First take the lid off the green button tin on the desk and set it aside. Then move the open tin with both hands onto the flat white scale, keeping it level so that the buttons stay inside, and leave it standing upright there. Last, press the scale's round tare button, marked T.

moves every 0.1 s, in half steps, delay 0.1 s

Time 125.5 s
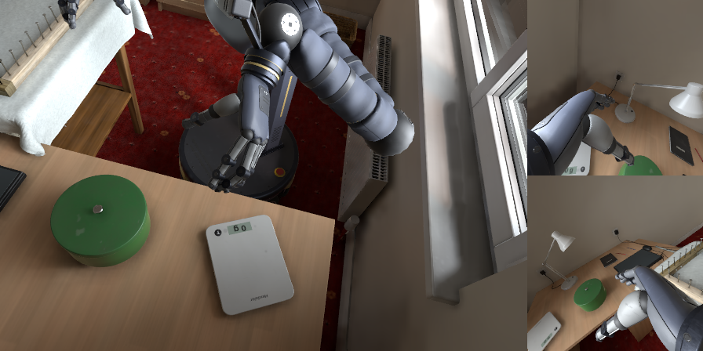C557 R428632433542555427413499450096t515488623i521606624m504606625r487607622l472604602e405659538 L494613331428560467456496590096t515512623i521394624m504394625r487393622l472396602e583630364

hold
R502500499
R508500492500496500500
R519500482501488498500e492490490
R530502471501480498500e488480484
R541504461501476498500e484474475
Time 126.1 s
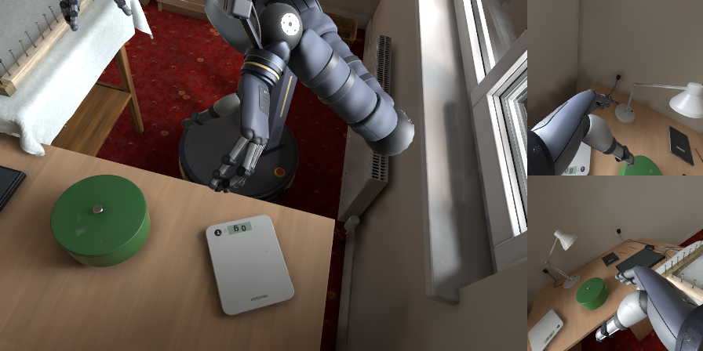C557 R430632432545554429416500447096t515488623i521606624m504606625r487607622l472604602e404658537 L494613331428560467456496590096t515512623i521394624m504394625r487393622l472396602e583630364

R551504455501470496500e480468466
R560506452503466495500e477460461
R565510449503464495500e479452455
R566514447503464495500e476442457
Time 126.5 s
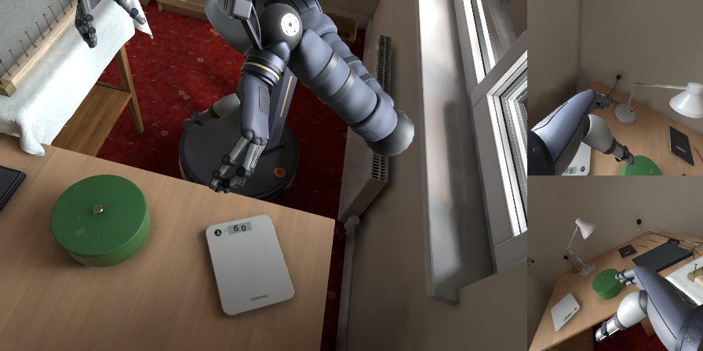C557 R443634422562554443431503427096t515488623i521606624m504606625r487607622l472604602e399649528 L494613331428560467456496590096t515512623i521394624m504394625r487393622l472396602e583630364

R563520448506466493500e477434455
R554524450506470493500e481430454
R544528452506476493500e485426457
R529532454507482496500e488422458
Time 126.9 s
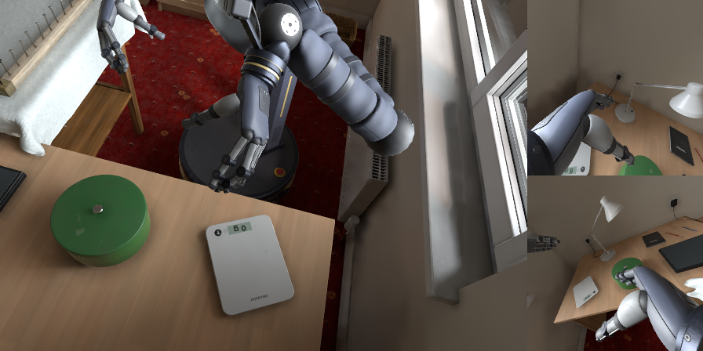C557 R455637412575553460449508415096t515488623i521606624m504606625r487607622l472604602e395638520 L494613331428560467456496590096t515512623i521394624m504394625r487393622l472396602e583630364

R511532457507488498500e494420461
R494532459506494500500e499424465
R479528461e501424471 Le502500501
R468524465501504502500e504430478
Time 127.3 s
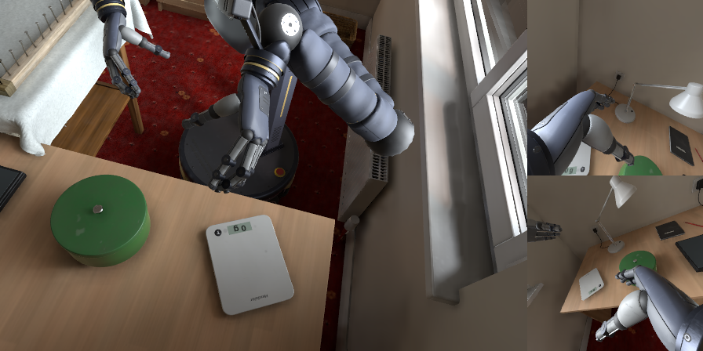C557 R459644403580553471458514410096t515488623i521606624m504606625r487607622l472604602e394622512 L494613331428560467456496590096t515512623i521394624m504394625r487393622l472396602e583630364

R461520469501506504500e508436479
R460516473500508506500e509444482
R460510479498508506500e509452488
R469504486499506504500e506466493
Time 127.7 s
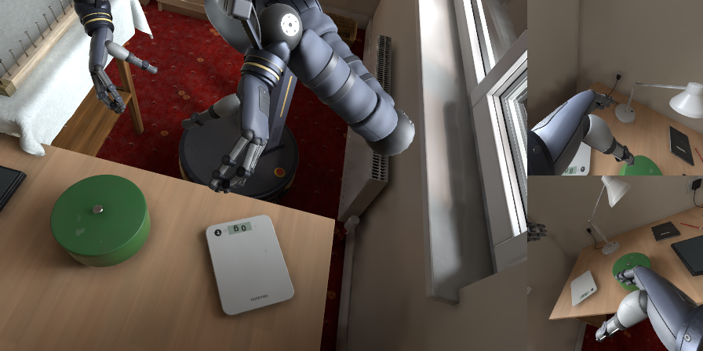C557 R450649396577555468454513412096t515488623i521606624m504606625r487607622l472604602e396606507 L494613331428560467456496590096t515512623i521394624m504394625r487393622l472396602e583630364

R479502492499504502500e502482499
R491500496e503488495
Re503492497
R500500500
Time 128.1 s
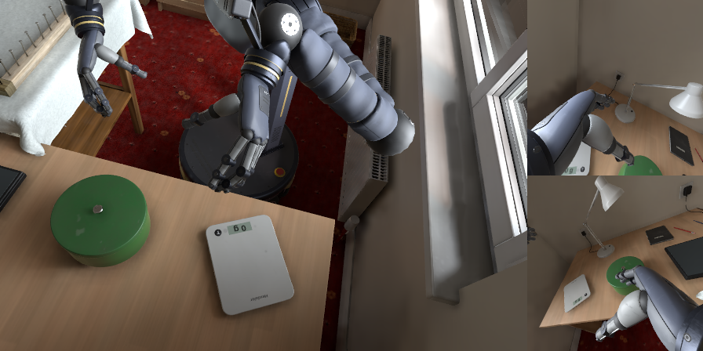C557 R446650394575556466452512413096t515488623i521606624m504606625r487607622l472604602e396603506 L494613331428560467456496590096t515512623i521394624m504394625r487393622l472396602e583630364

hold
hold
R500504500e501504498 L499504502
R500516500e500518500 L500514500e500516500
R500530500e499532502 L500530500e500530500
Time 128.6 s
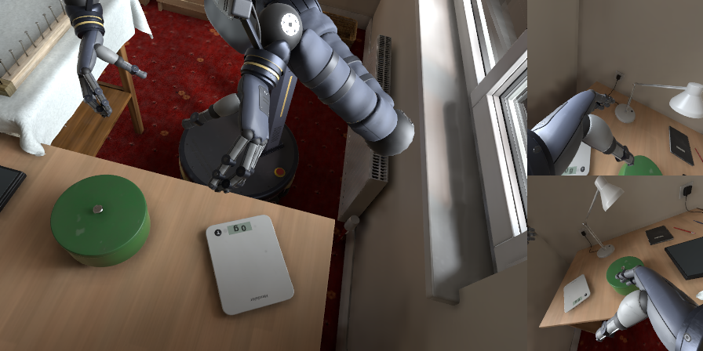C557 R446650394575556466452512413096t515488623i521606624m504606625r487607622l472604602e396604506 L494613331428560467456496590096t515512623i521394624m504394625r487393622l472396602e583631364

R500542500e499544502 L500542500e500542500
R500550500e500550500 L500552500e501550502
R500558500e498554499 L500558500e503556505
R500548500e500544500 L500548500e501546502
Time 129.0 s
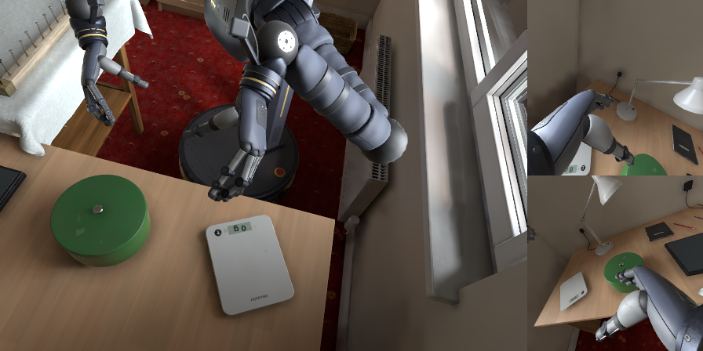C557 R446660394575556466452512413096t515488623i521606624m504606625r487607622l472604602e396615506 L494623331428560467456496590096t515512623i521394624m504394625r487393622l472396602e583641364

R500542500e500540500 L500540500e500542500
R499540502e500540500 L499540502e500540500
R499538502e500538500 L500538500e500538500
R500536500e500538500 L500538500e500538500
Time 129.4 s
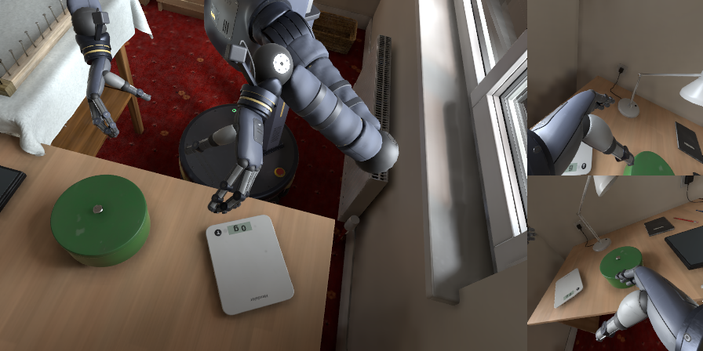C557 R446670394575556466452512413096t515488623i521606624m504606625r487607622l472604602e396623506 L494633331428560467456496590096t515512623i521394624m504394625r487393622l472396602e583650365

R500536500e500538500 L500536500e498538499
R500534500e500534500 L500532500e498534499
R500532500e500532500 L499530502e499532498
R500536500e500536500 L499536502e500536500
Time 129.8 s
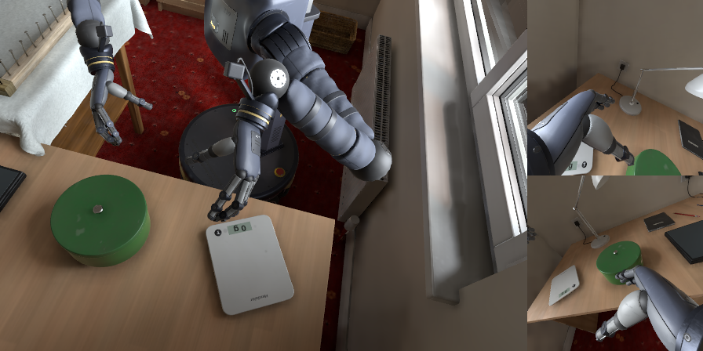C557 R446677394575556466452512413096t515488623i521606624m504606625r487607622l472604602e396631506 L494640331428560467456496590096t515512623i521394624m504394625r487393622l472396602e583658364

R502534501e500534500 L500534500e502534501
R500526500e499530502 L500528500e501528498
R500514500e501522502 L502516501e497520495
Re502508501
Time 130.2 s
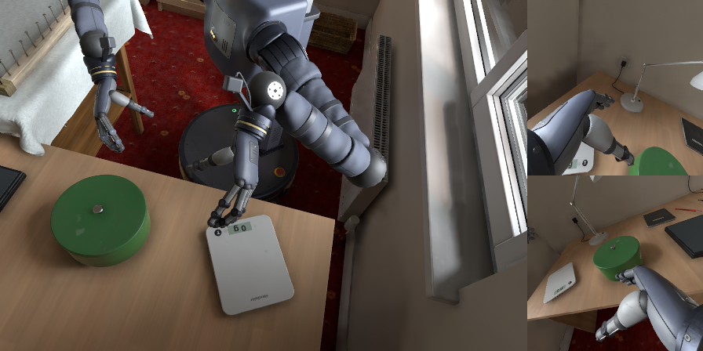C557 R446683394575556466452512413096t515488623i521606624m504606625r487607622l472604602e396636506 L494646331428560467456496590096t515512623i521394624m504394625r487393622l472396602e583663364

L500498500
hold
hold
hold
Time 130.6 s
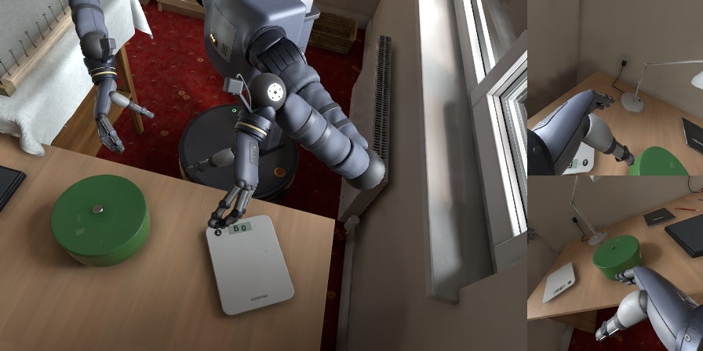C557 R446684394575556466452512413096t515488623i521606624m504606625r487607622l472604602e396637506 L494647331428560467456496590096t515512623i521394624m504394625r487393622l472396602e583664364

Lm500502500
Li498500500m500519499r500511501l500502501
Li496500500m500544485r500542494l502524507
Li495500500m502554462r502563467l506554496
Lm502539457r503549448l507560467
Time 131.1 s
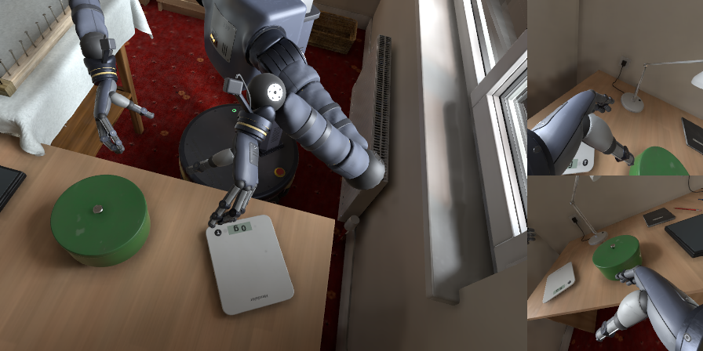C557 R446684394575556466452512413096t515488623i521606624m504606625r487607622l472604602e396637506 L494647331428560467456496590091t515512623i519395624m504419622r487412622l472404606e583664364

Li498500500m502516471l505536455
Ll501509467
Lm500501494l500499485
Lt500499500i500501500m500500495r500499495
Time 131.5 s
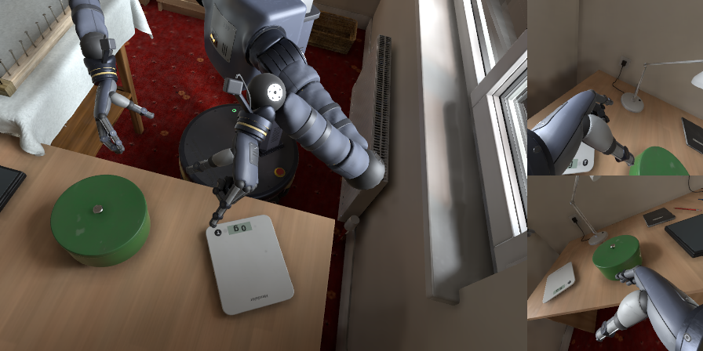C557 R446684394575556466452512413096t515488623i521606624m504606625r487607622l472604602e396637506 L494647331428560467456496590072t515512623i515395624m506457579r490461571l479462566e583664364

L489502503501502498500t500491501i500509501l500499497
L474506506501504496500t500486501i500512501
L450508510502506492500t500485501i500515501
L427512512501510488500t500487500i500514500
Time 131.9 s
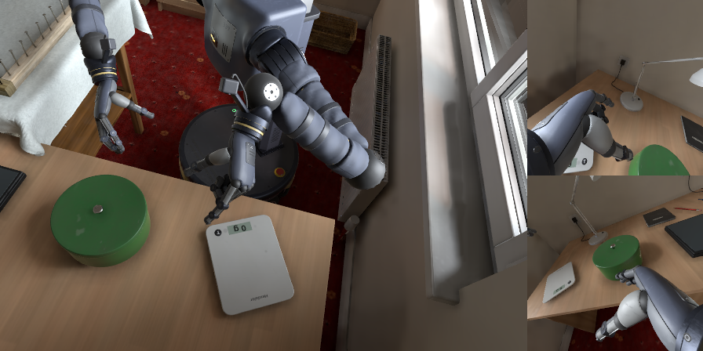C557 R446684394575556466452512413096t515488623i521606624m504606625r487607622l472604602e396637506 L490648332428562468457497590055t515501624i515406625m506457574r490460566l478461559e581658362

L409516515502514484500t500487500i500513500
L402518518505514483500t500487500i500512500
L400518519505514483500t500498500i500501500
L400518519504516485500t501489499i501512499m500500499r500500499l501500499
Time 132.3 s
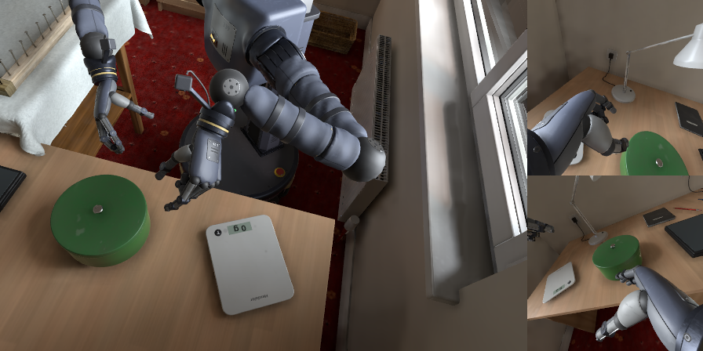C557 R446684394575556466452512413096t515488623i521606624m504606625r487607622l472604602e396637506 L474651335433570475464499593033t515486624i515421625m506457574r490460566l478461559e572643357

L400518517504516485500t500499500i500504500m500499500r500499500l501500500
L400518517505516483500t499497500i499503500m500500501r500500501
L410534513502514484500t500492499i500508499m501500500r499500500e410452495
Re498504501 L423558509502512486500t502476494i503523493m500500497r500500497l500500498e422482492
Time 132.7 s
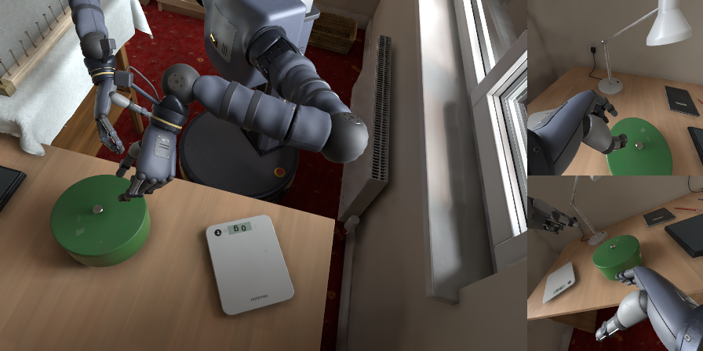C557 R446684394575556466452512413096t515488623i521606624m504606625r487607622l472604602e396637506 L453655339440578485475500597025t515482624i515427625m506456574r490460566l479461559e554624355

L442576501503510490500t500495499i500504499m500499500r500500499l500501500
L457582497502508492500t499508502i498489503m500500501r500500501l500500501
L472572497502506494500i498485504m500500502
L482554497e473496501
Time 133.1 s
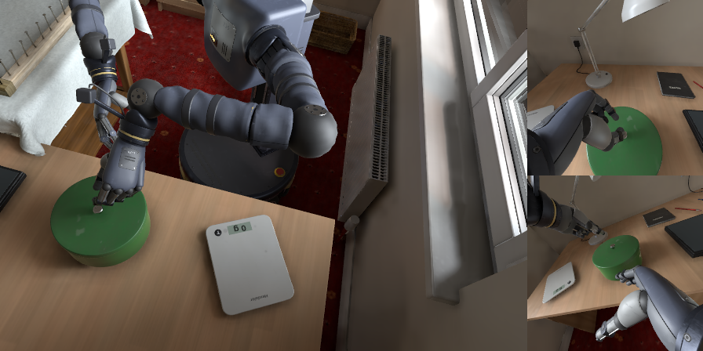C557 R446684394575556466452512413096t515488623i521606624m504606625r487607622l472604602e396638506 L439670340446584490482500598012t515472623i516434624m506456573r490460565l479461559e539622353

L490532499501502498500e484488504
hold
hold
hold
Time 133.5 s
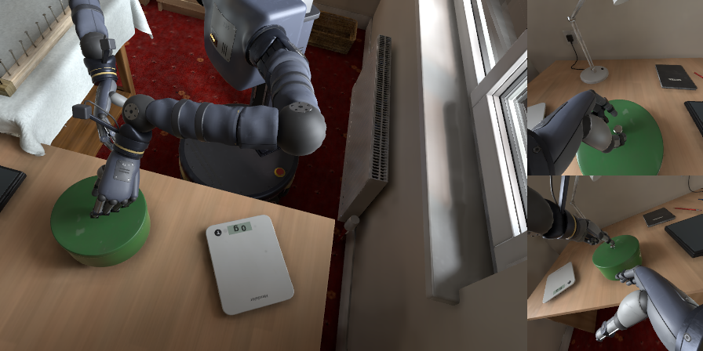C557 R446684394575556466452512413096t515488623i521606624m504606625r487607622l472604602e396638506 L437678340448585492484500599022t515479625i515427626m506456574r490460566l479461560e535621354

hold
L500502500
L500506500
L500510500
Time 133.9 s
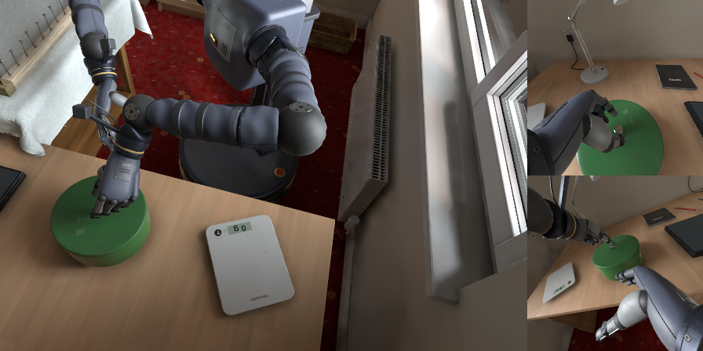C557 R446684394575556466452512413096t515488623i521606624m504606625r487607622l472604602e396638506 L437679340448585492484500599023t515479625i515427626m506456574r490460566l479461560e535622354

L500510500
L499510502
L499510502
L500512500
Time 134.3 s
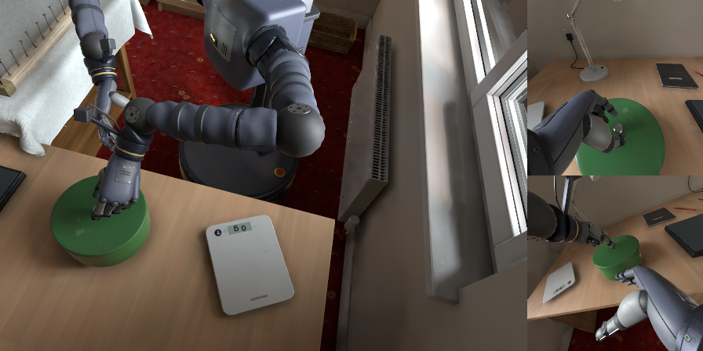C557 R446684394575556466452512413096t515488623i521606624m504606625r487607622l472604602e396638506 L437681340448585492484500599023t515479625i515427626m506456574r490460566l479461560e535622353

L502512501
L502510501
L500510500
L500510500
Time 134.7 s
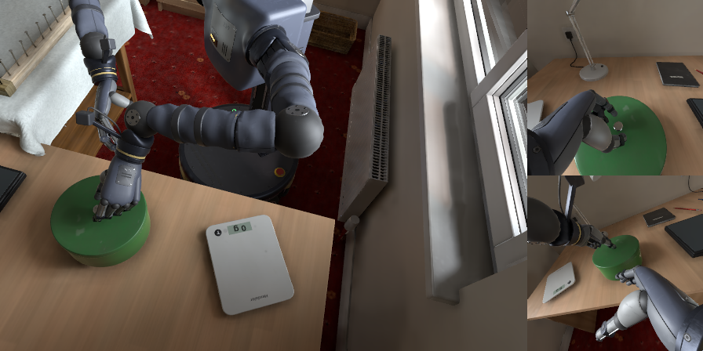C557 R446684394575556466452512413096t515488623i521606624m504606625r487607622l472604602e396638506 L437683340448585492484500599023t515479625i515427626m506456574r490460566l479461560e534623353

L499510502
L499510502
L500510500
L500510500
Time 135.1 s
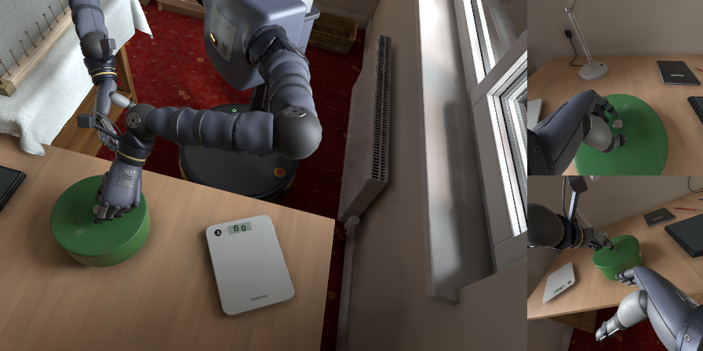C557 R446684394575556466452512413096t515488623i521606624m504606625r487607622l472604602e396638506 L437686340448585492484500599023t515479625i515427626m506456574r490460566l479461560e533624353

L500510500
L500512500
L500500500t500501500
hold
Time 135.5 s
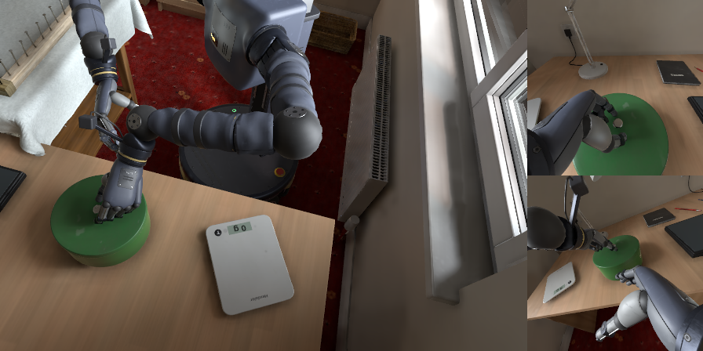C557 R446684394575556466452512413096t515488623i521606624m504606625r487607622l472604602e396638506 L437686340447585492484500599022t516479625i515427626m506456574r490460566l479461560e534624353

hold
L500500500
hold
Lt499500500
Lt500495500i500505500
hold
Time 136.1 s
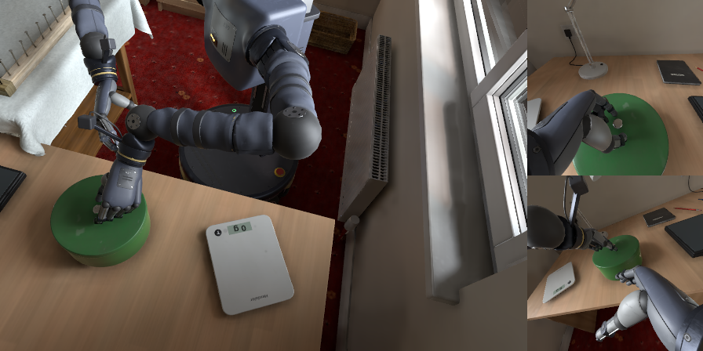C557 R446684394575556466452512413096t515488623i521606624m504606625r487607622l472604602e396638506 L437686340448585492484500599022t515479625i515428626m506456574r490460566l479461560e533624353

Lt500494500i500506500
Lt500495500i500506500
Lt499495500i500506500
Lt499495500i500506500
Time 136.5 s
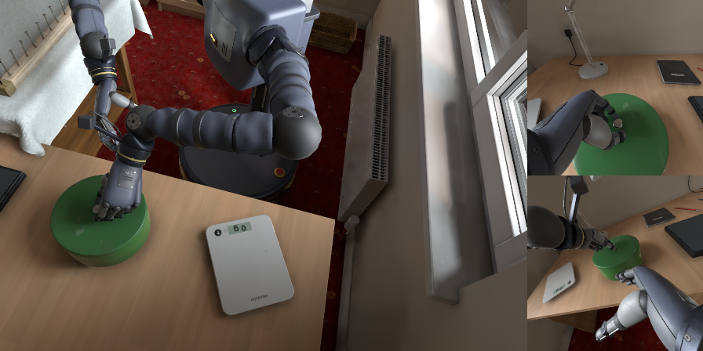C557 R446684394575556466452512413096t515488623i521606624m504606625r487607622l472604602e396638506 L437686340448585492484500599011t516472625i515436626m506456574r490460566l479461560e533624353

Lt499495500i500506500
Lt499494499i500501499
Li501507498
Lt500488496i502514495m500500497r500500497l500500498
Lt501488496i503516495l501500497
Lt500492498i502511497m500500497r500500497
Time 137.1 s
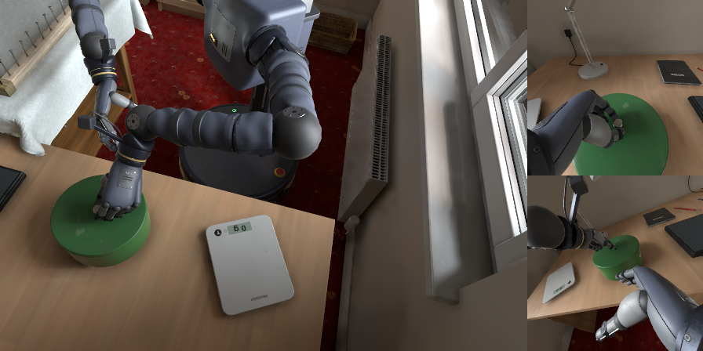C557 R446684394575556466452512413096t515488623i521606624m504606625r487607622l472604602e396638506 L437686340448585492484500599007t516469624i516439626m506456572r490460564l479461557e533624353

L500496500t500492498m500500497r500500497l501499497
L500484500m500500497r500500497
L500472500m500500497r500500497l500500498
L499468502m500500497r500500497l500500498
L499472502m500500497l500500498
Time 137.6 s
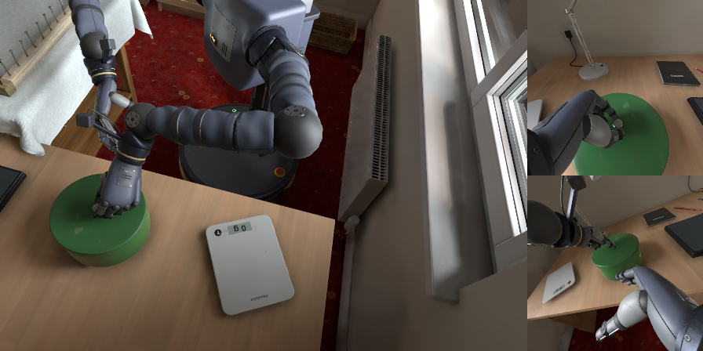C557 R446684394575556466452512413096t515488623i521606624m504606625r487607622l472604602e396638506 L437682340448585492484500599007t515470624i516439626m507456568r490460560l479460554e534622353

L500484500t501490497i501511497m500500497r500499498l500499498
Lt501488496i501513496m500500497r500499498l500499498
Lt501486496i502515495
Lt502484495i503516494m500499498r500499499l500499499
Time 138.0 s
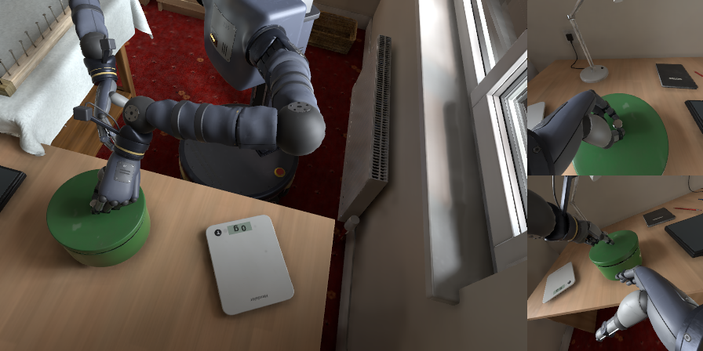C557 R446684394575556466452512413096t515488623i521606624m504606625r487607622l472604602e396638506 L437680340448585492484500599007t515470624i515439626m507456565r490459558l478459552e535621354

L502494499t502481494i503519493
L506478493r500499499
L517468482500498500500r499499499
L540476459500494500500r499499499
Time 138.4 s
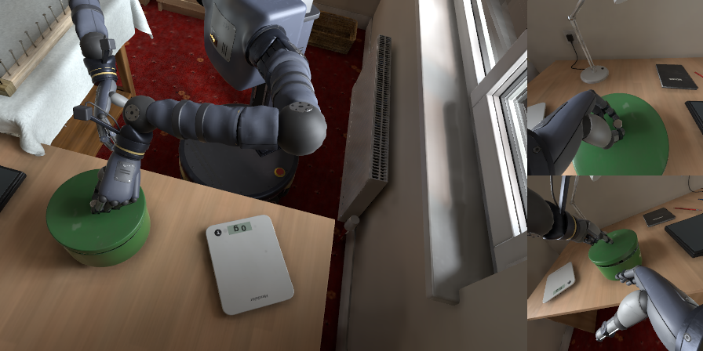C557 R446684394575556466452512413096t515488623i521606624m504606625r487607622l472604602e396638506 L437678339448585492484500599007t515469624i515440626m507455563r490458557l478458551e536621354

L560490435500488500500
L570500421500486500500
L573502420500488500500
L573502420500488500500
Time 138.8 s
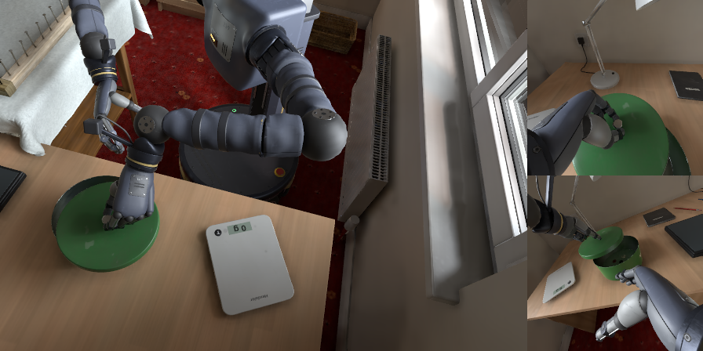C557 R446684394575556466452512413096t515488623i521606624m504606625r487607622l472604602e396638506 L450675325448585488476500597007t515469624i515440626m507455563r490458556l478458551e551627353

L573502418500486500500e560548501
L573504420500486500500
L570514421498486499500
L561536431498488499500
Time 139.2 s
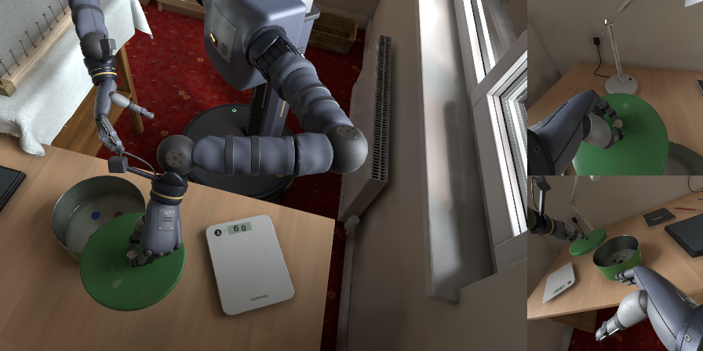C557 R446684394575556466452512413096t515488623i521606624m504606625r487607622l472604602e396638506 L464676309450585484468499595007t515469624i515440626m507455563r490458556l478458551e560634354

L549562447500492500500
L528586470500496500500
L511592488
L502580501
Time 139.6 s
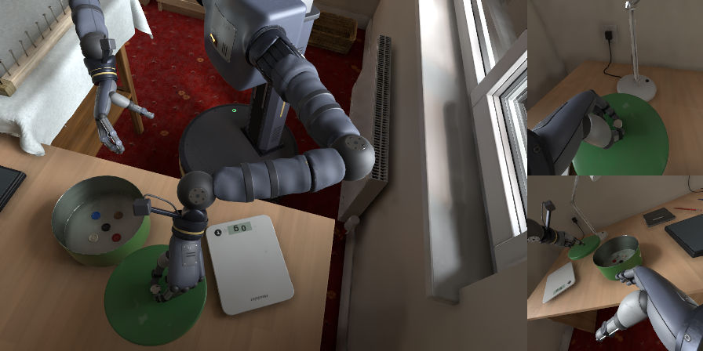C557 R446684394575556466452512413096t515488623i521606624m504606625r487607622l472604602e396638506 L474688297451585481463499593007t515469624i515440626m507455563r490458556l478458551e566641354

L499560502
L499540502
L500526500e490492497
hold
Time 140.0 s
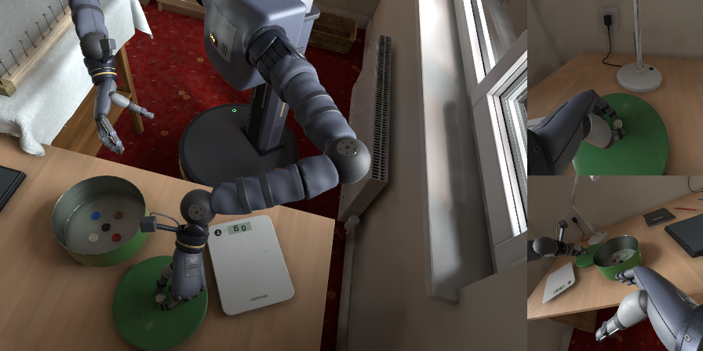C557 R446684394575556466452512413096t515488623i521606624m504606625r487607622l472604602e396638506 L475703297451585480463500593007t515469624i515440626m507455563r490458556l478458551e563642353

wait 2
L500502500t502487496i502512496
Lt500497499i500503499
Lt500501500i500499500
Lt500502500i500497500
